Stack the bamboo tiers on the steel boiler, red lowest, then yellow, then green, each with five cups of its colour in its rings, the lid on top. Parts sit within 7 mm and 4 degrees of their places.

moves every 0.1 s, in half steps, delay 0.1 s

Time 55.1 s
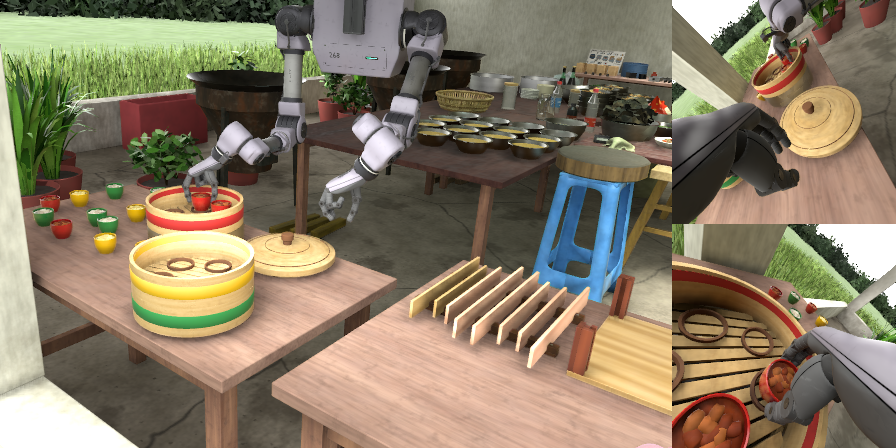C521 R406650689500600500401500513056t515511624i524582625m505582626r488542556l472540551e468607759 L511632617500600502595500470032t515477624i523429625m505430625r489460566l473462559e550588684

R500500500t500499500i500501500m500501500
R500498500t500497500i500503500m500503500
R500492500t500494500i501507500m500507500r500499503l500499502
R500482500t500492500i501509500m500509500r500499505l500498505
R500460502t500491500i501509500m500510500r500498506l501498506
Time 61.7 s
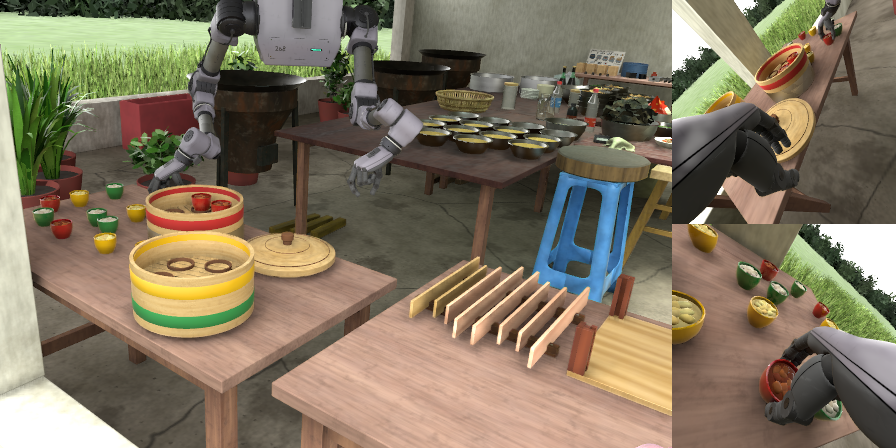C521 R365670744500600500408500462054t515512624i524581625m505581625r489540565l473538559e380586827 L529632673499600502597500523032t515477624i523429625m505430625r489460566l473462559e529588750

R507464487t501518498i499490499m500490498r500500497l500500498
R514444473r500500497l500500498
R526432453i499490499l500500498
R535426439r500500497l500500498
R542426430
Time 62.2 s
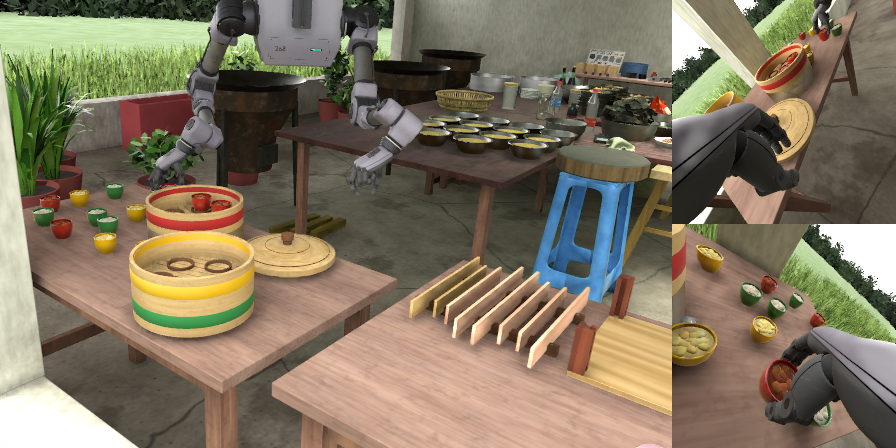C521 R370656735500600500408500462053t514512624i523580625m505580625r489540560l473538554e380588824 L529632674499600502597500523032t515477624i523429625m505430625r489460566l473462559e529588750

R541424426r500501497l500501498
R541426426
R542426428
R542428428r500501499l500501498
R541434426
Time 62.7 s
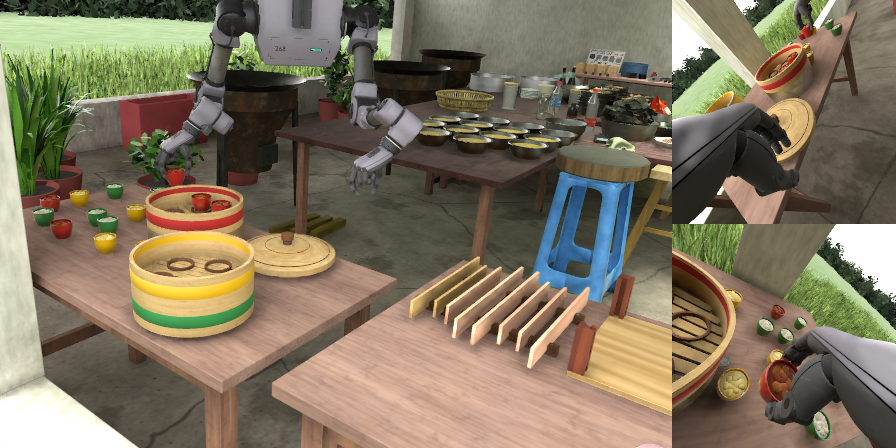C521 R381636716500600500408500462053t514512624i523580625m505580625r488541557l473539552e392601806 L529632673499600502597500523032t515477624i523429625m505430625r489460566l473462559e529588750

R547450419
R552470411r500501499l500501500
R556488407
R554498405
R554506407
